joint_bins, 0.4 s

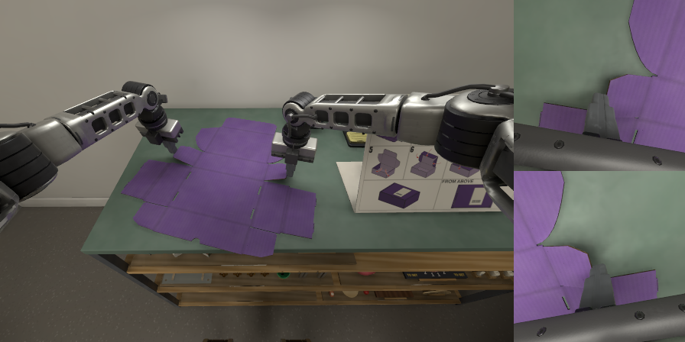R joints 82 17 -105 65 -90 72 -116, 527 -98 37, -1 -1 -100, -26 -97 1, 0. L joints 69 27 -73 45 71 -71 2, 621 273 41, 18 -3 -98, -25 -97 -2, 0. Torso joints 435. Base. Head 0 49. Camera 117 0 505, 66 0 -75, 0 -100 0

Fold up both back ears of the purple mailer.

132 107 133 108 133 138 127 0 135 130 120 155 129 119 154 0 128 128 128 128 128 128
